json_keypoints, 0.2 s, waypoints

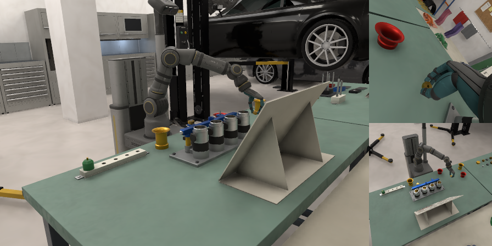R 473 282 74, 0 0 -100, 97 25 0, 16, tips 13 23 105, 18 51 105, 4 53 105. Base. Camera 1188 -921 419, -68 68 -28, 71 70 -4
{"arm": {"points": [473.2, 281.8, 193.7, 455.6, 277.3, 73.7, 490.7, 286.4, 73.7], "thumb": [13.0, 23.0, 104.5], "index": [18.4, 50.5, 105.3], "middle": [3.8, 53.3, 105.1]}, "base": [0.0, 0.0, 0.000]}

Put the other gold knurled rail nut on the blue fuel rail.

{"arm": {"points": [452.5, 250.3, 242.2, 443.6, 244.2, 122.2, 461.2, 256.0, 122.2], "thumb": [14.8, 36.3, 100.9], "index": [17.3, 42.1, 102.4], "middle": [3.8, 49.2, 103.0]}, "base": [0.1, 0.1, 0.000]}
